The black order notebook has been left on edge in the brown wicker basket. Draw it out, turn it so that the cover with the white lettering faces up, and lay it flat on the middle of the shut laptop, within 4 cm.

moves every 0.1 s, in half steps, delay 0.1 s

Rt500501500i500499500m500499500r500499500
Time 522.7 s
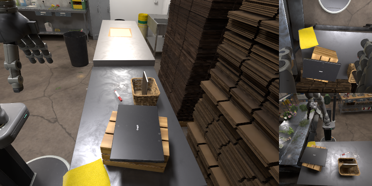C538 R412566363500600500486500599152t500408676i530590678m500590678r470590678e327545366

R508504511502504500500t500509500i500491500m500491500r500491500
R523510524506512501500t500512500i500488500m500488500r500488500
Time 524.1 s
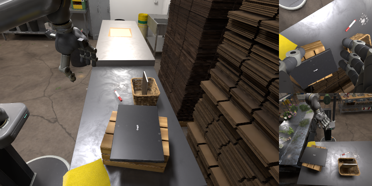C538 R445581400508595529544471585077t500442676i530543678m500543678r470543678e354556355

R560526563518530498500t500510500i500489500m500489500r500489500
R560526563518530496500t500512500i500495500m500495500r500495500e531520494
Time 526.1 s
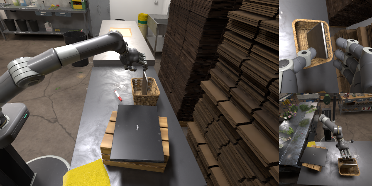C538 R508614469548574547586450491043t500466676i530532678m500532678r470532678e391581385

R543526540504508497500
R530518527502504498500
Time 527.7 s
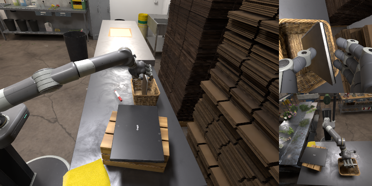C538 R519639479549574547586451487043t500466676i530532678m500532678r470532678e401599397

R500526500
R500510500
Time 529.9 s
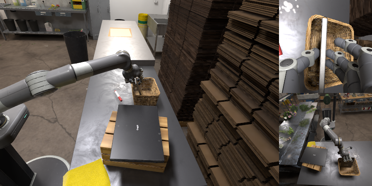C538 R504644477530580552590457513011t500474676i530528678m500509678r470509678e401596387

Rt500520492i500490497m500493496r500493496
Rt500530486i500485495m500488493r500488493
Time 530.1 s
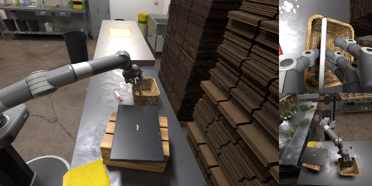C538 R504644477530580552590457513009t500476676i530526677m500509678r470508677e400596387

Rt500528487i500487496m500485493r500486494
Rm500482492r500485493
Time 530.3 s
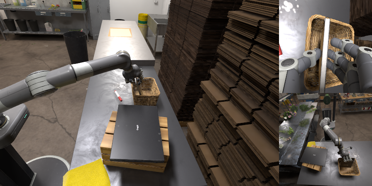C538 R504644477530580552589457513007t500480674i530515674m500511678r470508677e401596387

Ri500495499m500480491r500484493
R498498498t500526487
R496496499
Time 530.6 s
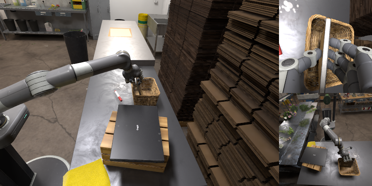C538 R504644477531580552589457513007t500480674i530514674m500510677r470508677e400596387

hold
hold
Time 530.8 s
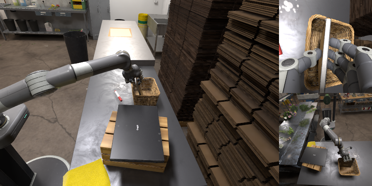C538 R504644477531580552589457513006t500480674i530515674m500510677r470508677e400596386

hold
R500496498
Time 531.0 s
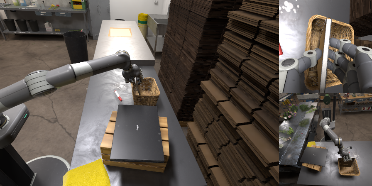C538 R504644477530580552589457513006t500480674i530515674m500510677r470507677e400596386

R500494498
R498490498
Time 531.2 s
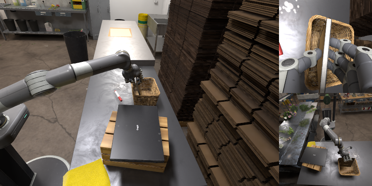C538 R504643477530580552590457513006t500480674i530515675m500510678r470507677e400596387

R494484499
R494476499t500526488i500494497r500486494
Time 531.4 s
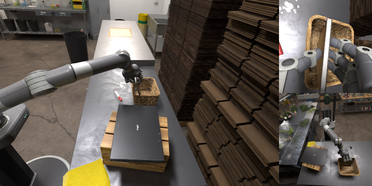C538 R504643477530580552590458513006t500481674i530515675m500510678r470507677e400596387

R494470499
R489462498500500498500
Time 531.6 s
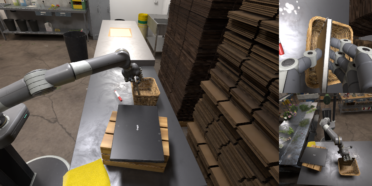C538 R503640477530580552590458513006t500481674i530516675m500511678r470507677e399594387

R487452497
R485440495500500498500e487480497
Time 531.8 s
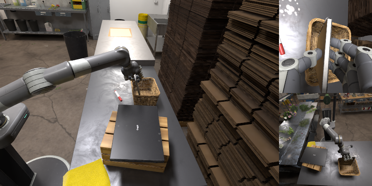C538 R502636477531580552589457513006t500481674i530516675m500511678r470507677e398591387

R483430497501500496500
R479418496
